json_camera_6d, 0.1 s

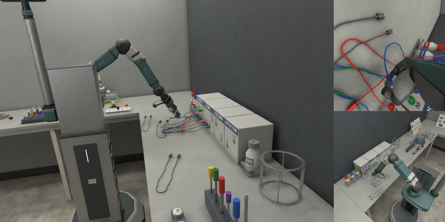R 85 50 1571, 55 78 -31, 33 13 93, 1, tips 20 35 105, 19 57 108, 6 45 63. Base. Camera 588, -8 -95 -30
{"arm": {"position": [0.085, 0.050, 1.571], "rotation": [-0.767, 0.615, 0.183, 0.330, 0.134, 0.934], "gripper": 0.001, "thumb": [0.020, 0.035, 0.105], "index": [0.019, 0.057, 0.108], "middle": [0.006, 0.045, 0.063]}, "base": [0.000, 0.000, 0.000]}

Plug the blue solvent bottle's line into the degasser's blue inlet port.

{"arm": {"position": [0.109, 0.035, 1.580], "rotation": [-0.799, 0.601, 0.016, 0.193, 0.231, 0.953], "gripper": 0.000, "thumb": [0.021, 0.056, 0.092], "index": [0.023, 0.036, 0.091], "middle": [0.006, 0.045, 0.063]}, "base": [0.000, 0.000, 0.000]}
